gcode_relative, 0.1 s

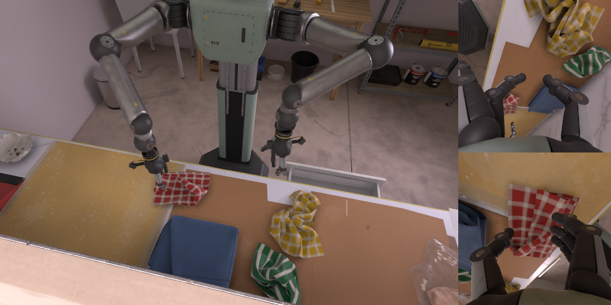R 586 -185 955, 2 9 -100, -89 -46 -6, 63, tips 0 -45 145, 23 36 147, 0 35 147, -23 37 147. L 509 274 1072, 24 0 -97, 88 41 22, 28, tips 0 24 145, 23 -101 130, 0 -22 147, -23 -102 129. Base. Camera 1156 227 1979, -59 -13 -79, -22 98 1

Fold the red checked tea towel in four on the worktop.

T1 G91 G1 X2.6 Y5.0 Z4.1 A0.3 B-0.1 C2.6 S51.6
T1 M100 (thumb) 0.0 2.6 0.0
T2 G91 G1 X-1.3 Y-17.4 Z-5.5 A-0.7 B-0.8 C2.6 S28.1
